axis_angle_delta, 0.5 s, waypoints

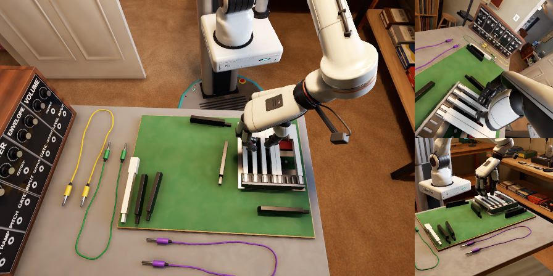R 619 -68 949, 0 8 -100, -26 -96 -7, 19, tips 21 47 177, 34 87 178, 9 87 178, -14 57 92, -30 56 84. Camera 894 -259 1545, -47 7 -88, 20 98 -3

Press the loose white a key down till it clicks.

position: 0.2 0.7 -0.3; rotation: 0.87 -0.33 -0.37 3.7; gripper: 1.9; thumb: 0.0 0.0 0.0; index: 0.0 0.0 0.0; middle: 0.0 0.0 0.0; ring: 0.0 0.0 0.1; little: 0.0 0.0 0.0
